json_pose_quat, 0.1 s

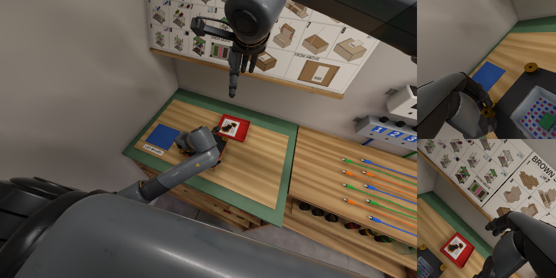R 503 48 453, 0 0 -100, 100 0 0, 96, tips 17 -13 122, 29 106 123, 6 107 125, -18 107 121. L 434 203 113, 1 -1 -100, -40 -92 1, 18, tips 17 -30 123, 25 -65 124, 6 -65 124, -13 -42 57. Base. Head 16 56. Camera 119 20 712, 54 15 -83, 28 -96 0
{"right": {"position": [0.503, 0.048, 0.453], "rotation": [0.000, -0.707, -0.707, 0.000], "gripper": 0.096, "thumb": [0.017, -0.013, 0.122], "index": [0.029, 0.106, 0.123], "middle": [0.006, 0.107, 0.125], "ring": [-0.018, 0.107, 0.121]}, "left": {"position": [0.434, 0.203, 0.113], "rotation": [0.004, 0.979, -0.204, 0.004], "gripper": 0.018, "thumb": [0.017, -0.030, 0.123], "index": [0.025, -0.065, 0.124], "middle": [0.006, -0.065, 0.124], "ring": [-0.013, -0.042, 0.057]}, "base": [0.000, 0.000, 0.000], "head": [0.279, 0.977]}

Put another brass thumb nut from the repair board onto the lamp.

{"left": {"position": [0.434, 0.204, 0.111], "gripper": 0.003, "thumb": [0.019, -0.046, 0.118], "index": [0.024, -0.057, 0.122], "middle": [0.006, -0.057, 0.121], "ring": [-0.013, -0.041, 0.058]}, "head": [0.280, 0.977]}
